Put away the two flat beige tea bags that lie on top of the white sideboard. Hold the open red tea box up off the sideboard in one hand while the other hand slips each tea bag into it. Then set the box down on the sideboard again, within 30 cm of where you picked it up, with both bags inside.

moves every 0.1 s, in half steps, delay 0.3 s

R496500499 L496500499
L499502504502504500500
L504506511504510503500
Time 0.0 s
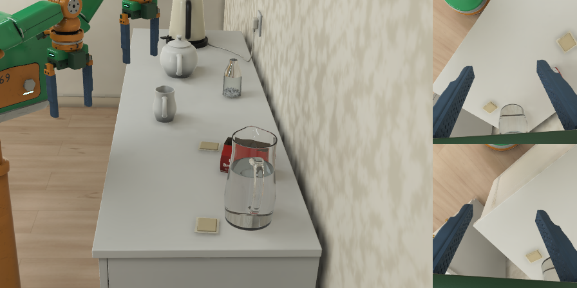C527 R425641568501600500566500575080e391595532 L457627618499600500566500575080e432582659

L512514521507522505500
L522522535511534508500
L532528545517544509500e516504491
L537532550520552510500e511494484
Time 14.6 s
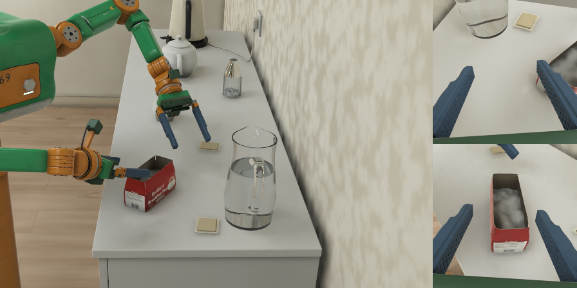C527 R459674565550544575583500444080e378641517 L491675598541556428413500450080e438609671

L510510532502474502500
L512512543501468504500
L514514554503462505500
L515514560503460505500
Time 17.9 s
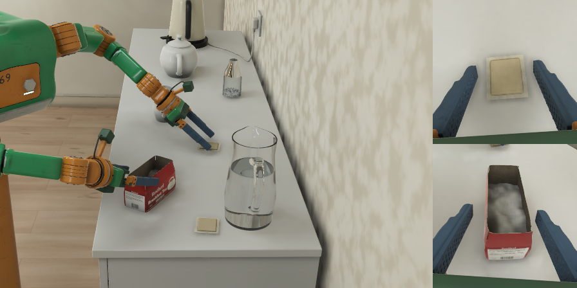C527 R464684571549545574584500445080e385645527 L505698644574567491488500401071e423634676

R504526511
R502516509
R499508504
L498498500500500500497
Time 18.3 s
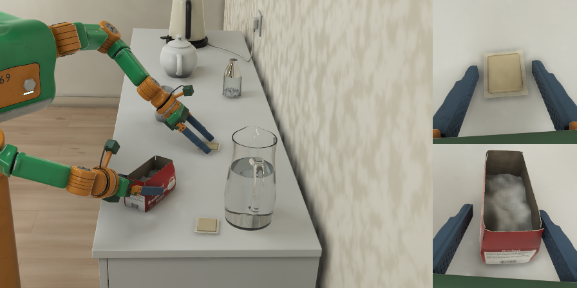C527 R466692574549545574583500445080e389647535 L504699644574567491488500401068e425631676

hold
R496498499500500500497 L498498500500500498497
hold
R496498501500500500497 L496500501500500500497
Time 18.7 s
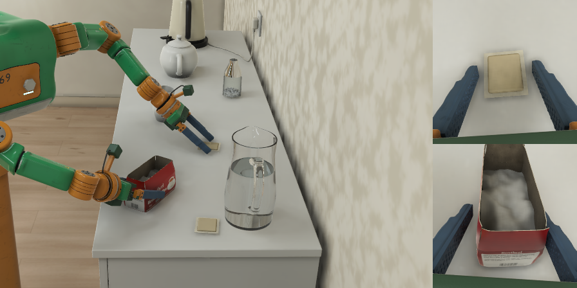C527 R467694574549546574583500445080e390647537 L504699644574567491488500401065e426631676

hold
R496498499500500500497 L498498500500500500497
hold
R498498502500500500497 L498498500500500500497
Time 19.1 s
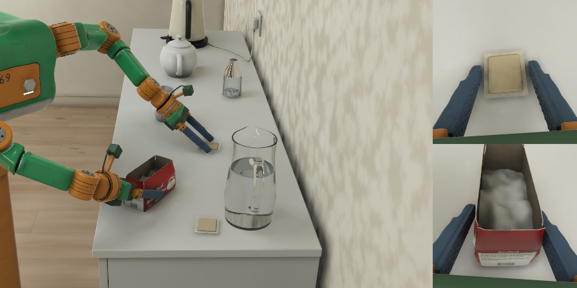C527 R467694574549546574583500445074e390647537 L504699644574567491488500401059e425632676

hold
R496500499500500498497 L496498499500500500497
hold
R496500499500500500497 L498500500500500500497
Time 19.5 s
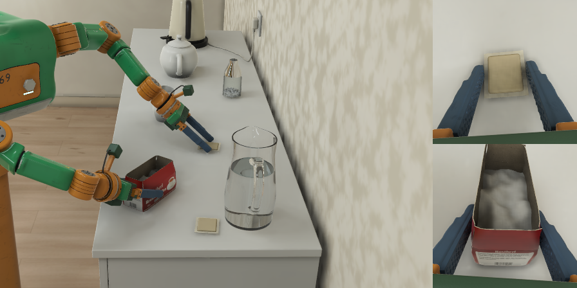C527 R467694574549546574583500445068e391647537 L504699644574567491488500401053e426631676

L498500500
L498498500500500498497
hold
L498500500500500500497
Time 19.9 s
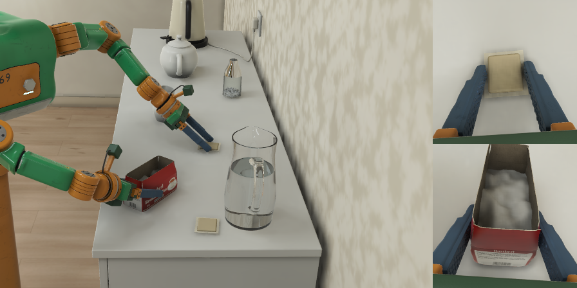C527 R467694574549545574584500445065e391647538 L504699644574567491488500401047e426631676

hold
hold
L496498499500500500497
hold
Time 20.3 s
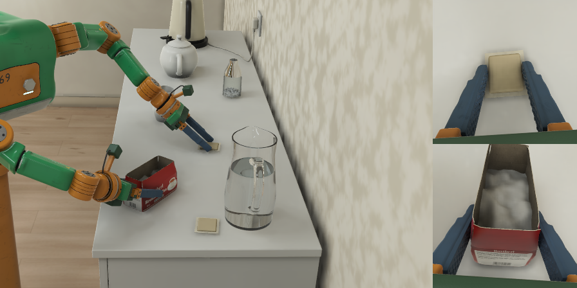C527 R467694574549545574584499445065e391647538 L504699644574567491488500401042e426632676

hold
L498490500500500500497
L498478498
L501464494502502500500
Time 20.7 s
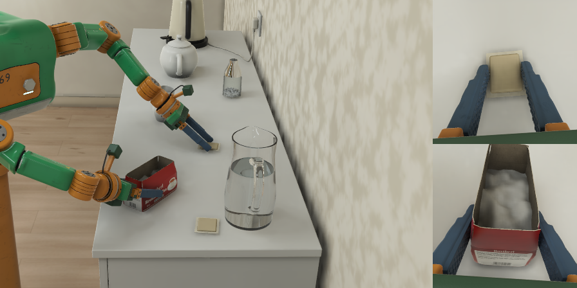C527 R467694574549545574584499445065e391647538 L504699644574567491488500401040e425632676

L505450485502504502497
L508444467501508506500
L514442450502512511500
L515444432503516515500e542480484
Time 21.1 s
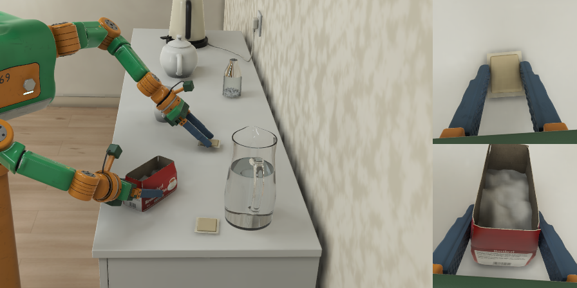C527 R467694574549545574584500445065e391647538 L505694643573568491487500401038e426626677

L514450417503518517497
L509452410502522519500
L503454409504524521500
L495454407506524522500
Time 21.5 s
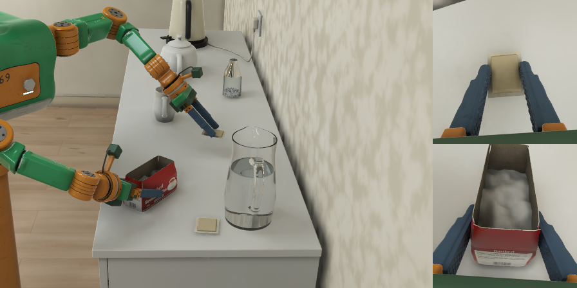C527 R467694574549545574584499445065e391647538 L507682631565575486477501403037e435621674

R496498499 L487456408506524522500
R496492499 L476458412508524522500
R496486501 L468460414508524522500
R496474501500502500500 L459462417510524520500
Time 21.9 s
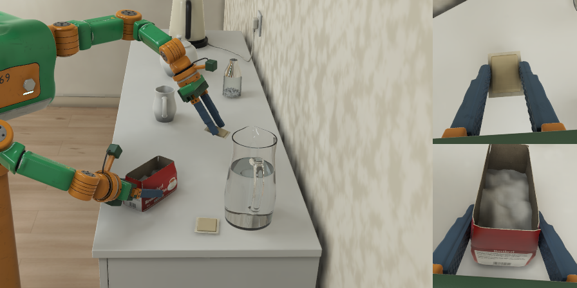C527 R467694574549545574584499445065e391647537 L508672612549585480460501408036e449619663

R493464497500504500500 L452464420511526518500e537474426
R491460492500508498500 L445468424511526518500e528472428
R490460488500512498500 L438472429513524519500e523474423
R489466482500520500500 L430476431515524519500e517480422
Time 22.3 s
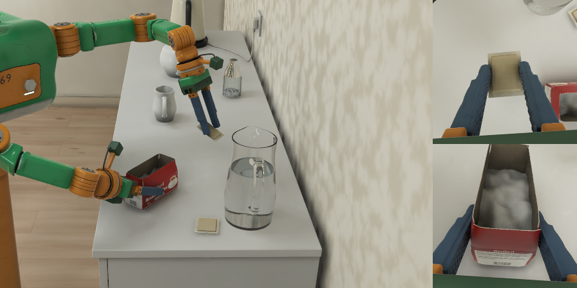C527 R467690574550546574583500444065e387646531 L501663594530593481444501417036e458614648

R486472479500526500500 L425478435513524517500e511480423
R484476477500528498500 L420482442513522515500e504482427
R484478477502528498500 L416484447513522515500e497482430
R488478479502524500500 L422488452512520512500
